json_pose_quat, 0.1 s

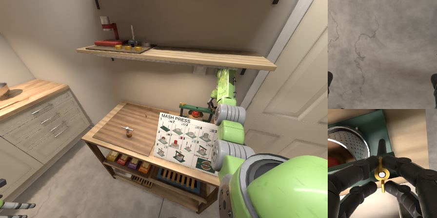R 569 -580 1068, 0 0 -100, -78 -63 0, 1, tips 18 -10 147, 18 7 148, -18 9 147, -18 -15 147. L 421 539 957, 27 6 -96, -49 -85 -19, 126, tips 18 74 147, 18 -74 147, -18 -74 147, -18 74 147. Base. Head -20 39. Camera 114 -30 1562, 73 -26 -63, -34 -94 0
{"right": {"position": [0.569, -0.580, 1.068], "rotation": [0.001, -0.903, 0.430, 0.002], "gripper": 0.001, "thumb": [0.018, -0.010, 0.147], "index": [0.018, 0.007, 0.148], "middle": [-0.018, 0.009, 0.147], "ring": [-0.018, -0.015, 0.147]}, "left": {"position": [0.421, 0.539, 0.957], "rotation": [0.068, -0.955, 0.263, -0.122], "gripper": 0.126, "thumb": [0.018, 0.074, 0.147], "index": [0.018, -0.074, 0.147], "middle": [-0.018, -0.074, 0.147], "ring": [-0.018, 0.074, 0.147]}, "base": [0.000, 0.000, 0.000], "head": [-0.348, 0.681]}

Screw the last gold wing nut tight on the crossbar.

{"right": {"position": [0.569, -0.579, 1.067], "rotation": [0.001, -0.791, 0.612, 0.002], "gripper": 0.000, "thumb": [0.018, -0.010, 0.146], "index": [0.018, 0.005, 0.146], "middle": [-0.018, 0.008, 0.146], "ring": [-0.018, -0.010, 0.147]}, "head": [-0.351, 0.681]}
